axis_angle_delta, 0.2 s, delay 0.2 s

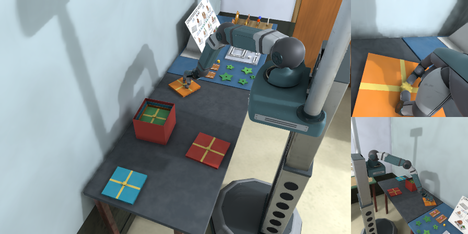R 608 -356 15, 28 13 -95, 55 -83 5, 8, tips 17 27 107, 18 56 109, 7 43 64. Base. Camera 55 996 1213, 30 -64 -71, -92 -38 -4

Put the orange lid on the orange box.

position: 0.1 0.0 0.0; rotation: 0.41 -0.55 -0.73 1.7; gripper: 0.0; thumb: 0.0 0.3 -0.1; index: 0.1 -0.5 -0.2; middle: 0.0 0.1 -0.1
base: 0.0 0.0 0.0
